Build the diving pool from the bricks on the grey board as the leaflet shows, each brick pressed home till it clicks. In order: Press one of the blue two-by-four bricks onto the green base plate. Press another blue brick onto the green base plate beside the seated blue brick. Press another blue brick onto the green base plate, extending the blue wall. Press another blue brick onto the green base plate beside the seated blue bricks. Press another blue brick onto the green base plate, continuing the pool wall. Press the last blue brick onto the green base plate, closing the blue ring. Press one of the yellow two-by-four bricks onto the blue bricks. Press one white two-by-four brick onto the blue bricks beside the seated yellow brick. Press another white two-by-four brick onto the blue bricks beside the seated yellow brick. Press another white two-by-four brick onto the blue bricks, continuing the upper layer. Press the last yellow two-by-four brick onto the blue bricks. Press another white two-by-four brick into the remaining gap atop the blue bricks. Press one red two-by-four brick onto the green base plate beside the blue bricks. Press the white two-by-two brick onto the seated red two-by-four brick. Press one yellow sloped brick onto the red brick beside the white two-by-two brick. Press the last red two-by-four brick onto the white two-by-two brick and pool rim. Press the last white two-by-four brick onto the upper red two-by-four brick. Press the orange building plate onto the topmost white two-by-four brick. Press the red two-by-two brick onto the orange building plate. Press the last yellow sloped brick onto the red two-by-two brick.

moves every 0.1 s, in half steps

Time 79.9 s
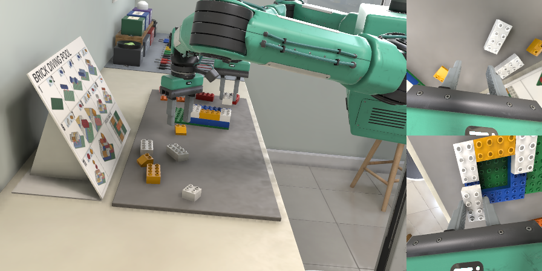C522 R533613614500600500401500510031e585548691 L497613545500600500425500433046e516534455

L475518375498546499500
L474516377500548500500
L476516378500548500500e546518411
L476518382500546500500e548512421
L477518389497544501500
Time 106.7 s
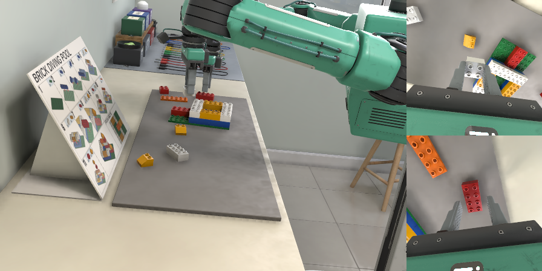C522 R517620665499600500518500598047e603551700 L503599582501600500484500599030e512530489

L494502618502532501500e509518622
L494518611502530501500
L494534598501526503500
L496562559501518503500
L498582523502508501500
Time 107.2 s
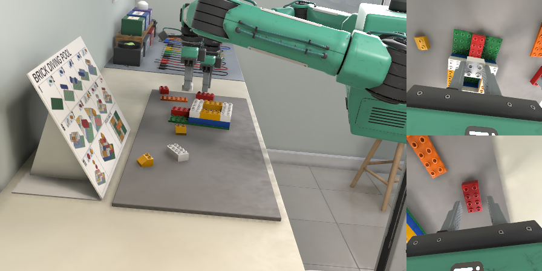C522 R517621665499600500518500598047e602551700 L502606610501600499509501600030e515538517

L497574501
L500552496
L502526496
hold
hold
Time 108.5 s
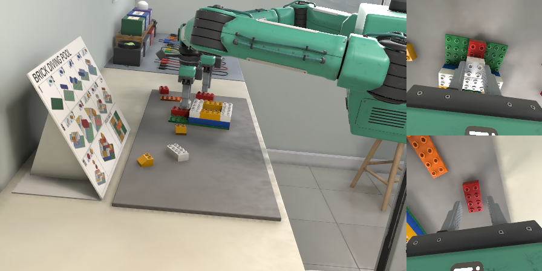C522 R517621664499600500518500598047e602551700 L501619610501600500510500600030e515545518

hold
hold
L509500495
L514504493
R501496498 L511506494
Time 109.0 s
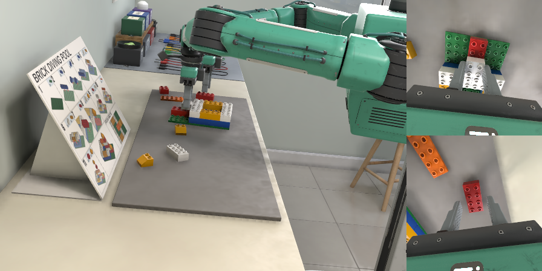C522 R517621664499600500518500598047e602551700 L503620609500600500510500600030e515545518

L505506498
hold
L503504503
L502510501
L502514496
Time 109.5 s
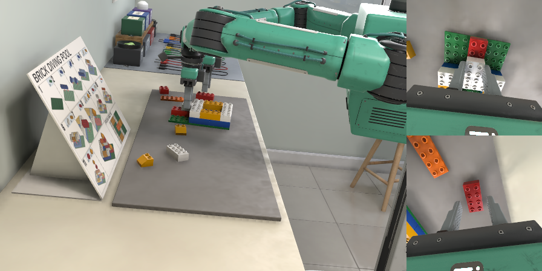C522 R517620664499600500518500598047e602551700 L503620610500600500510500600030e515545518

L502526496
L502530496
L502518496
L502504496
L502500496
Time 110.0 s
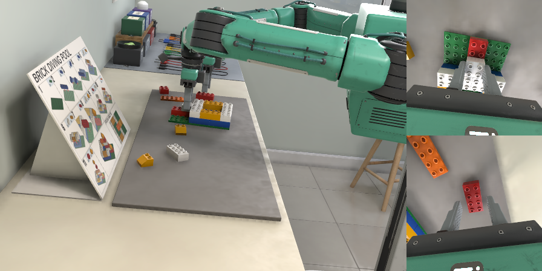C522 R517621664500600500518500598047e602551700 L503621610500600500510500600030e515546518

hold
hold
hold
L502500496500500500516
hold
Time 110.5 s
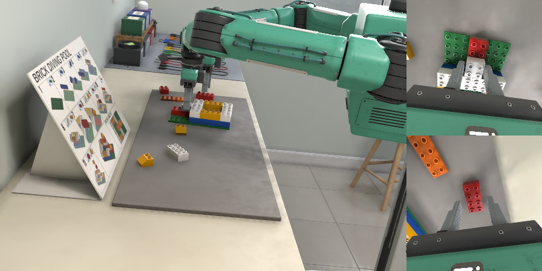C522 R517620664499600500518500598047e602551700 L503621609500600500510500600046e515546518

hold
hold
L503494497
L503476497
L500454496500496500500
L499428487500482500500
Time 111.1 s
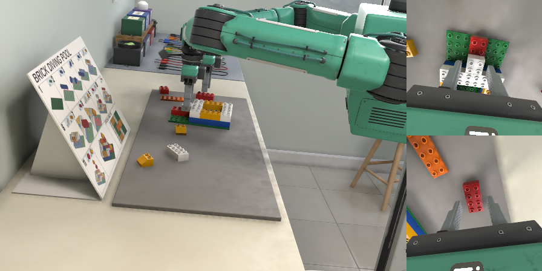C522 R517620664499600500518500598047e602551700 L503617609500600500508500600046e515543517

L501414474500464500500
L500432461500448500500e497452468
L497464453500436500500
L495490452500432500500
L495504452500432500500
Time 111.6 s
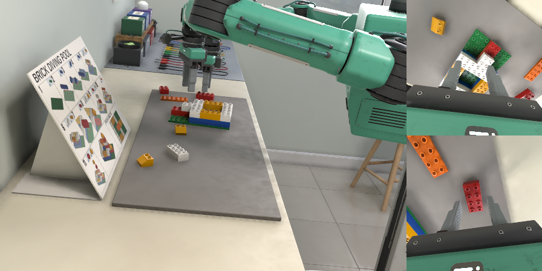C522 R517620664499600500518500598047e602551700 L502603599500600500460500592046e513533507

L498512451500432500500
L498518451500432500500
L498524451500432500500
L498528451501432498500e496500465
L498534451500432500500
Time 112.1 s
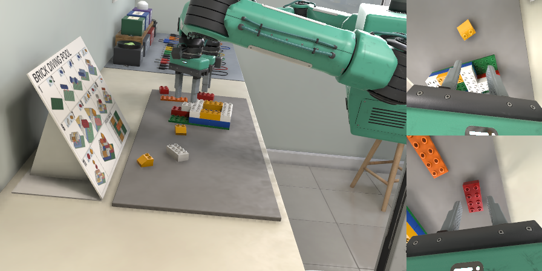C522 R517620664499600500518500598047e602551700 L501609587500600500413500550046e512532496

L498534451500430500500
L497536453500430500500
L497538453500434500500
L499532462500448500500
L499522473500464500500
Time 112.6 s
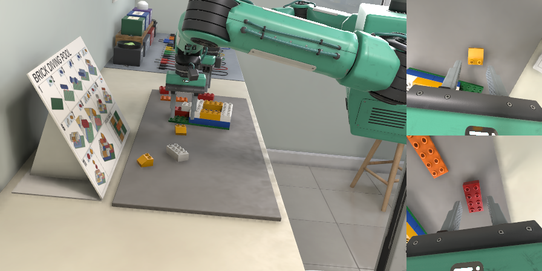C522 R517620664499600500518500598047e602551700 L499619575500600500400500492046e511534487

L502510486500482500500
hold
L501500498
hold
L501498498
hold
L501498498
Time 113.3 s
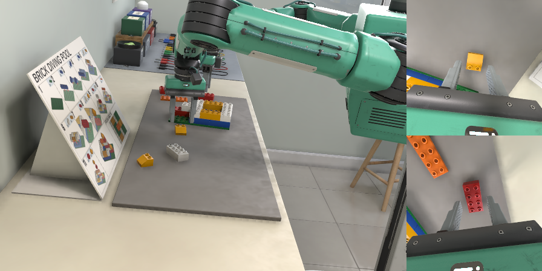C522 R517620664499600500518500598047e602551700 L499621574500600500401500484046e511534485

L501506498
L501516498500498500500
L501524498
L501528498
L501522498
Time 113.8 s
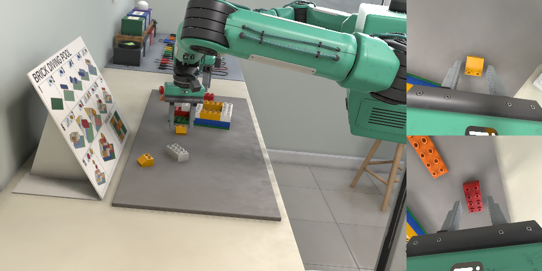C522 R517620664499600500518500598047e602551700 L499626574501600500401500483046e511537486

L501512498502500501460
L501504498502500501460
L503500497500500500460
L503498497500500500469
L503496499500502500500
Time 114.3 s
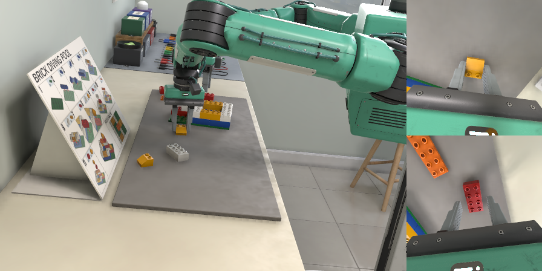C522 R517620664499600500518500598047e602551700 L499628574500600500401500483030e510538486

L499490506500512500500
L496478518500528500500
L495466531500548500500e502490529
L495456541500562500500
L494454548500568500500
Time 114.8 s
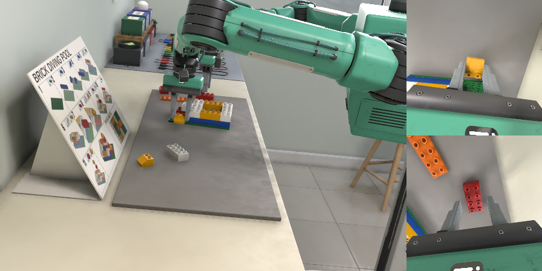C522 R517620664499600500518500598047e602551700 L498620582501600500403501522030e511536492

L492456547502568501500
L493458545502568501500
L493458545500570500500
L492462547500570500500
L493466545502570501500
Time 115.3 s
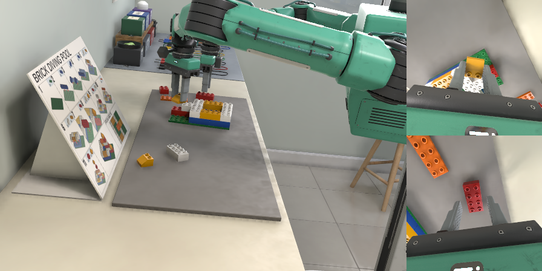C522 R517620664499600500518500598047e602551700 L496609595501600500436501577030e512535503

L493470545501570503500
L493474545499570502500
L493482545500570500500
L493496545500568500500
L494528537502556501500
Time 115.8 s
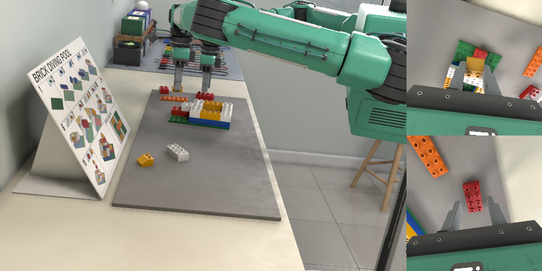C522 R517620664499600500518500598047e602551700 L493606608500600500495500600030e515538515

L497558527502542501500e509536539
L499566513500524500500e507538529
L501552503
L502528496
hold
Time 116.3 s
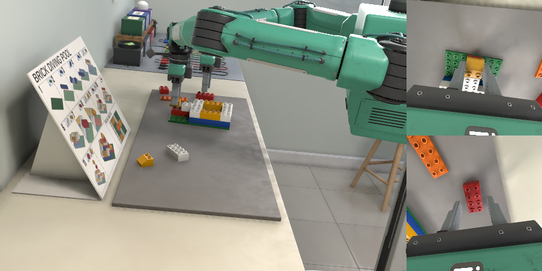C522 R517620664499600500518500598047e602551700 L493619610501600500510500600030e516546521

L502498496
hold
hold
L510500498
L515504496
L512506497
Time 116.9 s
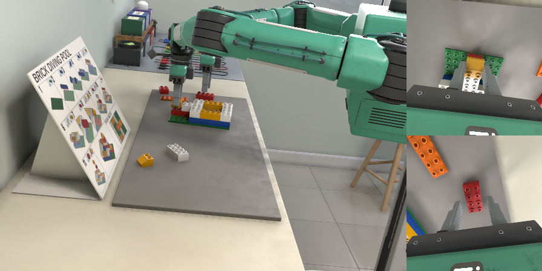C522 R517620664499600500518500598047e602551700 L495619610500600500510500600030e516546520

L505506498
L504504502
R501500498
R501506498 L502506501
R503516499 L503514499
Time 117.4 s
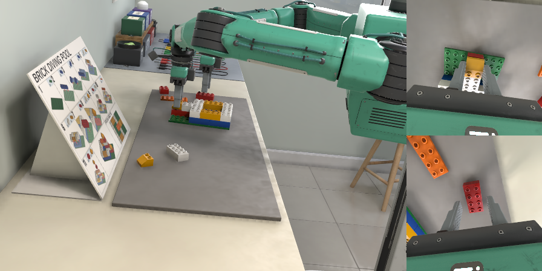C522 R517621664499600500518500598047e602551700 L495620611500600500510500600030e516546521

R503526499 L502524496
R501530498 L502530496
R499524497 L502516496
R499516497 L502502496
L503500497
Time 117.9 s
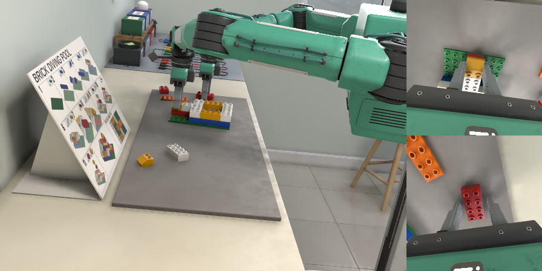C522 R517628664500600500518500598047e601554699 L495621611500600500510500600030e516547520

hold
hold
hold
R501498498500500500460 L503500499500500500516
R501498498500500500460
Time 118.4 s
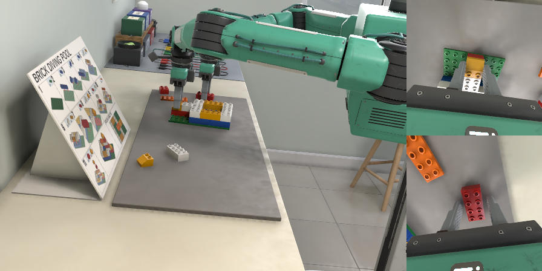C522 R517628664500600500518500598045e601554699 L495621611500600500510500600038e516547520

R501498498500500500460
R501498498500500500490 L502496496
R502496496500500500490 L502494496
R501484487500500500490 L502480496
R496472474 L501460494
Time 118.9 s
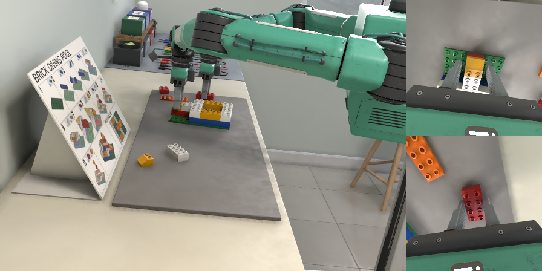C522 R517627663500600500518500598031e601554699 L495620611500600500510500600046e516546520

R489458445500498500500 L501434483500506500500
R484450418500496500500e452478479 L504422467500512500500
R482448402502496501500e443474470 L504432432502522501500
R480450397500496500500 L505454399500530500500
R480456393500496500500 L506478382500536500500
